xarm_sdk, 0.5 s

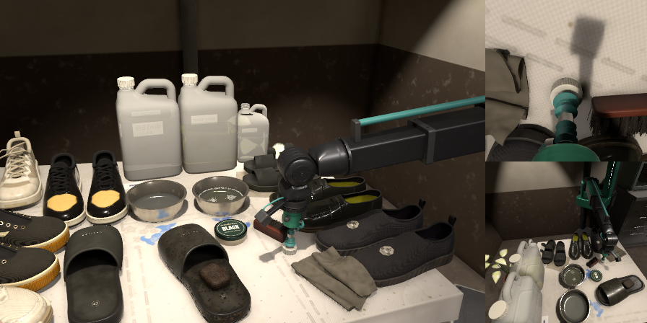R 647 485 21, 0 0 -100, 99 -12 0, 0. Camera 397 1209 573, 42 -81 -42, -89 -47 2
arm.set_servo_cartesian([646.7, 484.9, 21.3, 179.9, 0.0, 83.1])
arm.set_gripper_position(0)

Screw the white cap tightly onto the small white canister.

arm.set_servo_cartesian([646.9, 484.7, 10.6, 179.9, 0.0, 83.0])
